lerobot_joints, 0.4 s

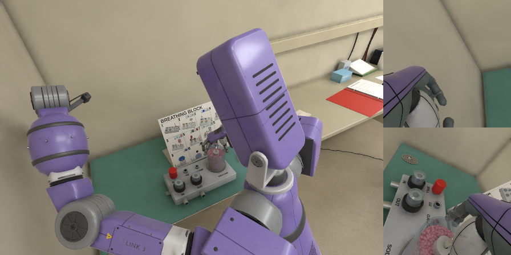R joints -1 45 24 123 70 -84 -22, 337 -323 154, -1 3 -100, 82 57 1, 94, tips 15 -11 123, 24 99 126, 6 96 125, -10 43 56. L joints 105 24 -46 66 51 -101 26, 598 176 484, 0 0 -100, -100 1 0, 12, tips 17 -28 106, 17 -66 108, 6 -43 74, -10 -41 66. Torso joints 530. Base. Camera -41 357 910, 48 -63 -61, -82 -56 -7
{"right_j1.pos": -1.1, "right_j2.pos": 44.5, "right_j3.pos": 23.6, "right_j4.pos": 122.9, "right_j5.pos": 69.8, "right_j6.pos": -84.1, "right_j7.pos": -21.9, "right_grip.pos": 98, "right_thumb_x.pos": 15.0, "right_thumb_y.pos": -10.7, "right_thumb_z.pos": 123.4, "right_index_x.pos": 23.6, "right_index_y.pos": 99.4, "right_index_z.pos": 126.4, "right_middle_x.pos": 5.7, "right_middle_y.pos": 96.5, "right_middle_z.pos": 125.3, "right_ring_x.pos": -10.1, "right_ring_y.pos": 43.3, "right_ring_z.pos": 55.8, "left_j1.pos": 104.6, "left_j2.pos": 23.9, "left_j3.pos": -46.3, "left_j4.pos": 66.0, "left_j5.pos": 51.3, "left_j6.pos": -100.9, "left_j7.pos": 26.5, "left_grip.pos": 13, "left_thumb_x.pos": 17.4, "left_thumb_y.pos": -27.5, "left_thumb_z.pos": 106.1, "left_index_x.pos": 17.2, "left_index_y.pos": -66.5, "left_index_z.pos": 108.2, "left_middle_x.pos": 6.4, "left_middle_y.pos": -43.2, "left_middle_z.pos": 74.1, "left_ring_x.pos": -10.0, "left_ring_y.pos": -40.5, "left_ring_z.pos": 65.6, "t1.pos": 530.1, "forward.pos": 0.0, "left.pos": 0.0, "turn_left.pos": 0.0}

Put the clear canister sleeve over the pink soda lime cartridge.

{"right_j1.pos": -1.0, "right_j2.pos": 44.6, "right_j3.pos": 23.5, "right_j4.pos": 122.9, "right_j5.pos": 69.7, "right_j6.pos": -84.1, "right_j7.pos": -21.8, "right_grip.pos": 100, "right_thumb_x.pos": 14.9, "right_thumb_y.pos": -16.2, "right_thumb_z.pos": 121.7, "right_index_x.pos": 23.5, "right_index_y.pos": 100.4, "right_index_z.pos": 126.3, "right_middle_x.pos": 5.7, "right_middle_y.pos": 101.3, "right_middle_z.pos": 125.6, "right_ring_x.pos": -10.1, "right_ring_y.pos": 43.4, "right_ring_z.pos": 55.8, "left_j1.pos": 104.6, "left_j2.pos": 23.9, "left_j3.pos": -46.3, "left_j4.pos": 66.0, "left_j5.pos": 51.2, "left_j6.pos": -100.9, "left_j7.pos": 26.5, "left_grip.pos": 13, "left_thumb_x.pos": 17.1, "left_thumb_y.pos": -27.0, "left_thumb_z.pos": 106.5, "left_index_x.pos": 17.7, "left_index_y.pos": -65.8, "left_index_z.pos": 108.1, "left_middle_x.pos": 6.4, "left_middle_y.pos": -43.3, "left_middle_z.pos": 74.3, "left_ring_x.pos": -10.0, "left_ring_y.pos": -40.4, "left_ring_z.pos": 65.1, "t1.pos": 530.0, "forward.pos": 0.1, "left.pos": -0.2, "turn_left.pos": 0.0}
